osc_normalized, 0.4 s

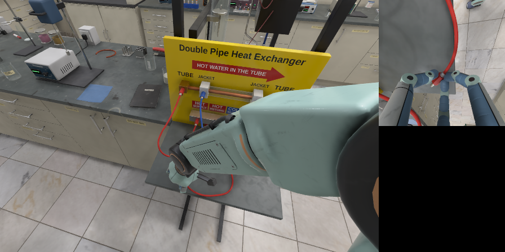R 287 321 970, 15 16 -97, -79 61 -2, 10, tips 0 -16 146, 8 8 143, -5 10 142. Base. Head 14 49. Camera 47 230 1543, 64 16 -75, 25 -97 0

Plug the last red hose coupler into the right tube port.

[-0.115, -0.377, 0.492, 0.014, -0.006, -0.226, 0.86, 0.000, 0.049, -0.033, -0.049, -0.026, -0.054, 0.051, -0.025, -0.055, 0.000, 0.000, 0.000, 0.000, 0.000]
